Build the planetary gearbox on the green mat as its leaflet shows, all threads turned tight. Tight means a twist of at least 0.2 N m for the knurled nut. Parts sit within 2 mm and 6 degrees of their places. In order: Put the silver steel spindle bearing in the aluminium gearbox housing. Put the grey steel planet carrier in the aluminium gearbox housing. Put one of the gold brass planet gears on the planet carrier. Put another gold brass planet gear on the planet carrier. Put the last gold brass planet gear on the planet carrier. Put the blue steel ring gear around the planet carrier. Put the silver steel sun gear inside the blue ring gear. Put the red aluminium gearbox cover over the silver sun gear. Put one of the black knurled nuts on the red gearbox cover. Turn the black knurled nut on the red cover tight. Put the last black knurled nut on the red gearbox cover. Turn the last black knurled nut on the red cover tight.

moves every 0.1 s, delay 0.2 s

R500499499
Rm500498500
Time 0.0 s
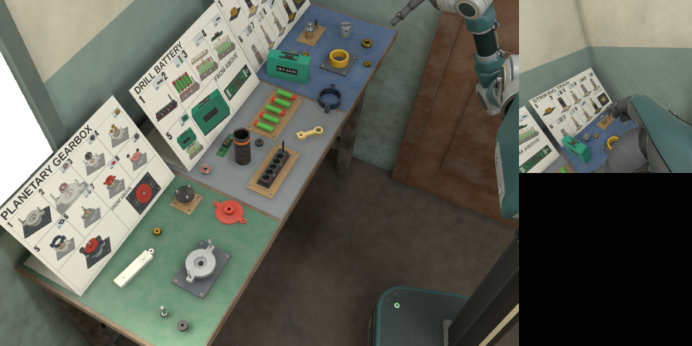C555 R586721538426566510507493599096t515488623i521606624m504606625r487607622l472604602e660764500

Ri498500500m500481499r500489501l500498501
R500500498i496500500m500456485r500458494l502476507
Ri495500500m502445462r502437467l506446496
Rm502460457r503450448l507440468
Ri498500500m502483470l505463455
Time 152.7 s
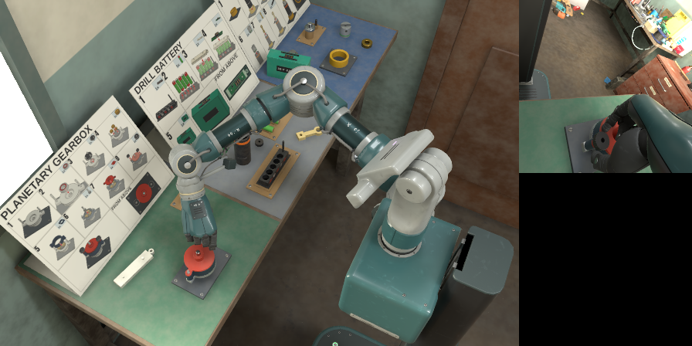C555 R467797410500600500538500408018t515523624i515569625m507543569r490541560l478540554e527728468

R500500498502447500500m500500502l500500502e471500462
R501499498502447500500m500500502
R501499498502447500500
R501500499502447500500l501500501
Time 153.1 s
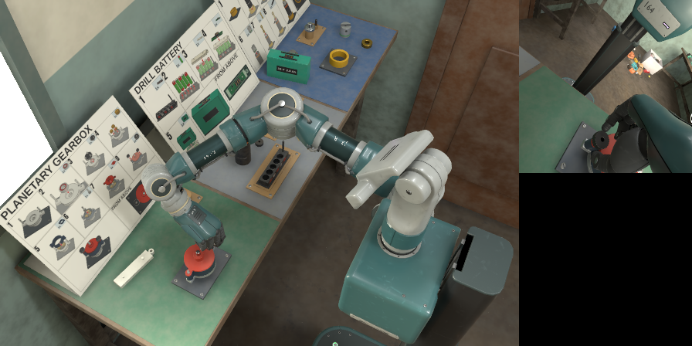C555 R467797410499600499593500462018t515524624i515570625m506543573r490540565l478540558e514731454

R500500499502447500500e490487477
R500499498502447500500e494476478
R500499498502447501500l500499501
R501499499501447501500
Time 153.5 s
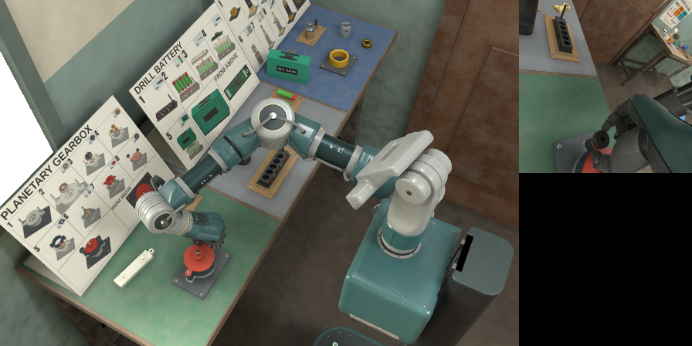C555 R467797410500600499592500539018t515524624i515570625m506543574r490540566l479540559e508728443

R501500500501447500500e506481501
R501500500501447500500
R501499499501447500500
R501499499501448500500e515492522
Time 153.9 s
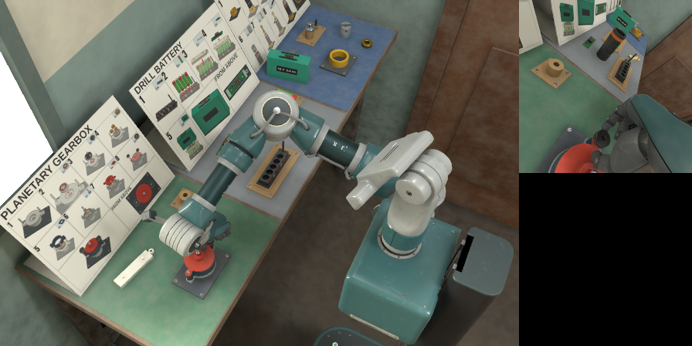C555 R467797410500600500537500593018t515524624i515570625m506543574r490540566l479539560e509719441

R501499499501448500500
R501500499500448500500
R501500499500447501500
R501500499500447501500
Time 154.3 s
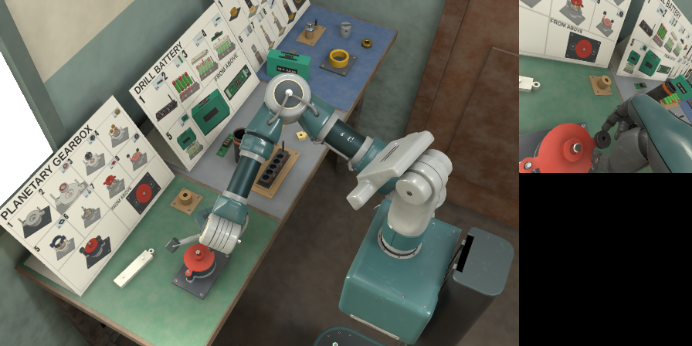C555 R467797410500600500470500595018t515524624i515570625m506543574r490540566l479539560e515714449

R500500499500448500500e534497535
R500499499500448500500
R500499499500447500500
R500500500500449500500e530498522
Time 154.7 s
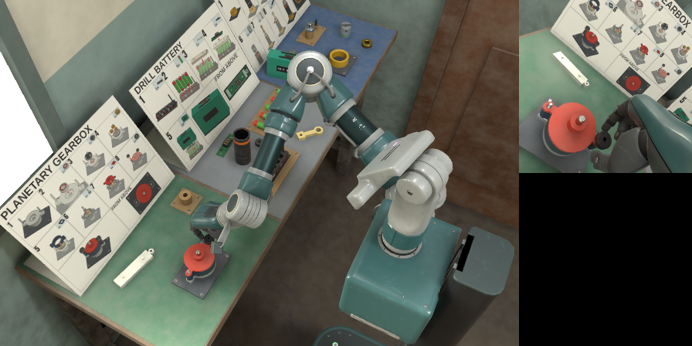C555 R467797410501600500407500537018t515524624i515570625m506543574r490540566l479539560e528711463

R500500500499460501500
R499499499499471501500
R499499499500476500500
R499499499500476500500
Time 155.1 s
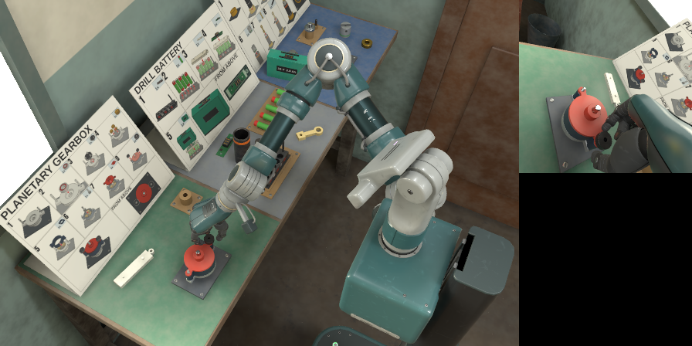C555 R468797410500600501403501476018t515524624i515570625m506543574r490540566l479539560e539710472

R499499499500482500500
hold
hold
hold
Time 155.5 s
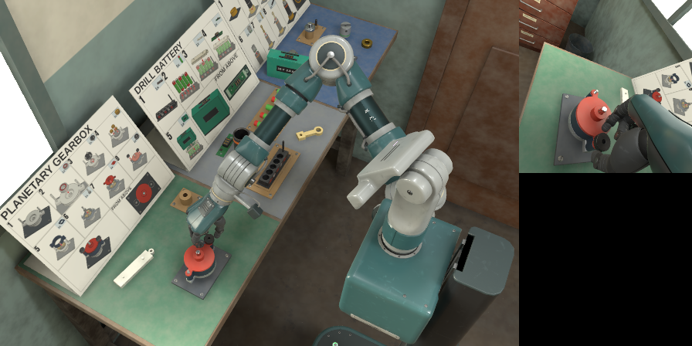C555 R467797410500600501417500445018t515524624i515570625m506543574r490540566l479539560e541707471

Rt500503500i499497500
Rt500504500i499495500
R501500499500501500500t500504500i500495500
Rt500499500i500494500
R501500498500502501500i500494500
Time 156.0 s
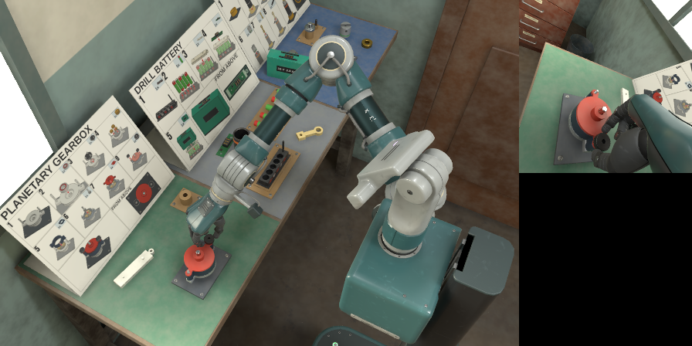C555 R467797410500600500417501445014t515526624i515567626m506543574r490540566l479539560e541708471

R500500498500503500500t500501500i500498500e500502501
R501500499500506500500t501508498i501493497m500500499r500500499l500500499e500503501
R501500499500512500500t501515496i502487495m500500497r500500497l501500497e501508505
R502501498500522500500t502518495i503483494e500522510
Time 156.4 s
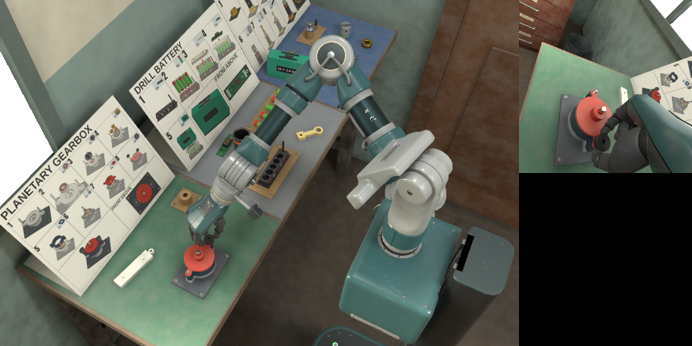C555 R467797410500600500414500448013t515526624i515564626m506543574r490540566l479539560e541707471

R501500499500531500500t502516496m500500497r500500497l501501497e497535513
R501499500500537500500t503513497i502485495m500500497r500500497l501500497e490531505
R501500500500544500500t503514496i502484495m500500497
R501500499500550500500m500500497r500500497l500500498
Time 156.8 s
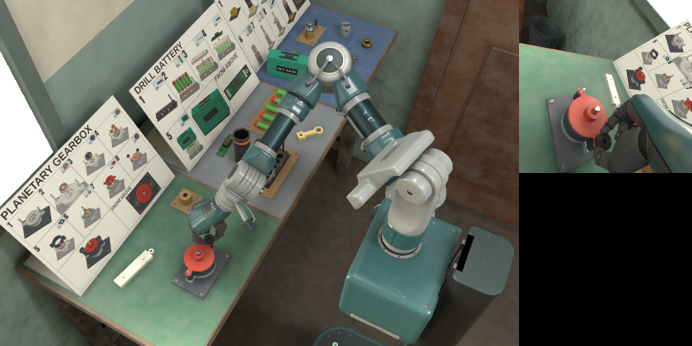C555 R467797410500600500402500482010t514529624i516563625m506543571r490540562l479539556e540716475

R501500498500552500500m500500497l500500498
R501500499500553499500m500500497r499501497l500500498
R502500499501553499500e463495461
R502500498501553499500i503483494m500500497l500501499
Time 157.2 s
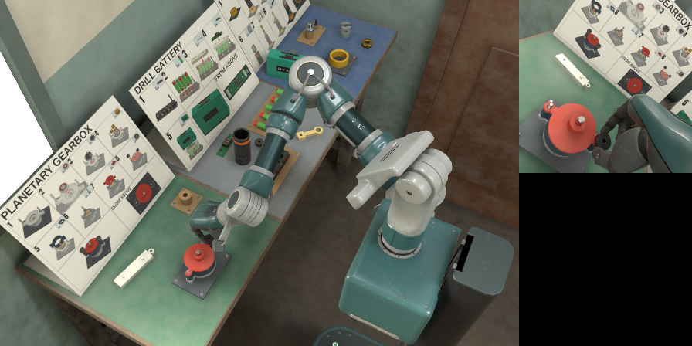C555 R467797410499600499414500552010t515529624i515564625m506543567r491540559l479539553e529720468

R502500498500553499500t500513497i502485495r500501499l500501499
R502500498500553499500t501514496i503484494m500501498l500501499e476510470
R502500498500552499500r500501499l500501499e480500469
R502500497500552499500i502483495m500501499r500501499e485491469
